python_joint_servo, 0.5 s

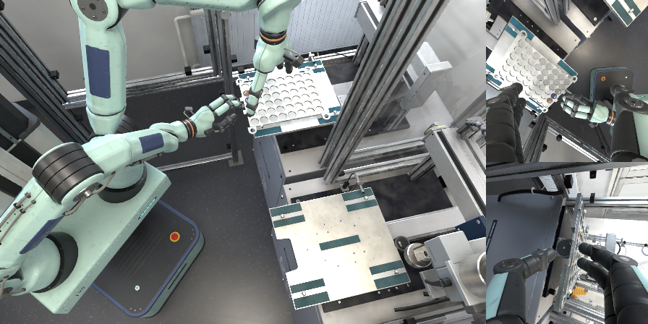R joints -65 67 16 100 32 -48 -19, 261 558 6, 31 89 -33, 11 31 94, 40, tips 0 -32 176, 15 30 178, -15 30 178. L joints 28 -2 0 87 -50 103 29, 389 555 220, 0 0 -100, 0 -100 0, 152, tips 0 92 177, 15 -91 178, -15 -91 178. Torso joints 350. Camera 651 44 913, -25 36 -90, 84 54 -2
right.servo_j([-1.127, 1.171, 0.283, 1.742, 0.553, -0.843, -0.340])
right.gripper.move(0.040)
right.move_thumb(0.000, -0.032, 0.176)
right.move_index(0.015, 0.030, 0.178)
right.move_middle(-0.015, 0.030, 0.178)
left.servo_j([0.497, -0.033, 0.000, 1.515, -0.870, 1.800, 0.511])
left.gripper.move(0.152)
left.move_thumb(0.000, 0.092, 0.177)
left.move_index(0.015, -0.091, 0.178)
left.move_middle(-0.015, -0.091, 0.178)
torso.move(0.350)

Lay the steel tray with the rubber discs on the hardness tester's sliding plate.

right.servo_j([-1.128, 1.301, 0.281, 1.573, 0.526, -0.950, -0.285])
right.gripper.move(0.025)
right.move_thumb(0.000, -0.024, 0.176)
right.move_index(0.015, 0.023, 0.178)
right.move_middle(-0.015, 0.023, 0.178)
